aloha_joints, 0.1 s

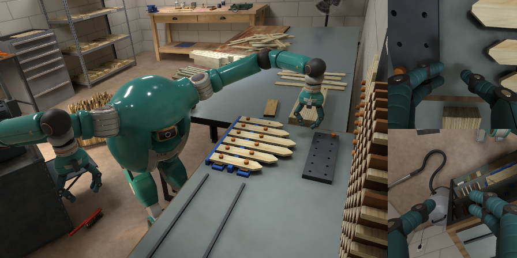R joints 130 123 -76 125 116 -104 -59, 332 -412 145, 0 0 -100, -4 100 0, 48, tips 0 -33 145, 12 32 147, -12 32 146. L joints 117 97 -78 89 -76 95 -136, 514 446 92, 0 -1 -100, -91 -41 1, 23, tips 0 21 146, 12 -20 146, -12 -19 146. Torso joints 351. Base. Camera 1058 -492 691, -71 49 -50, 61 79 -9
[2.035, 1.686, -1.362, 1.548, -1.321, 1.666, -2.375, 0.18, 0.000, 0.021, 0.146, 0.012, -0.020, 0.146, -0.012, -0.019, 0.146, 2.260, 2.152, -1.327, 2.180, 2.018, -1.815, -1.028, 0.38, 0.000, -0.033, 0.145, 0.012, 0.032, 0.147, -0.012, 0.032, 0.146, 0.351, 0.000, 0.000, 0.000]

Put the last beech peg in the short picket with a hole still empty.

[2.084, 1.597, -1.438, 1.332, -1.365, 1.636, -2.507, 0.19, 0.000, 0.021, 0.146, 0.012, -0.020, 0.146, -0.012, -0.020, 0.146, 2.262, 2.152, -1.325, 2.180, 2.019, -1.817, -1.028, 0.38, 0.000, -0.033, 0.145, 0.012, 0.031, 0.147, -0.012, 0.032, 0.146, 0.350, 0.000, 0.000, 0.000]
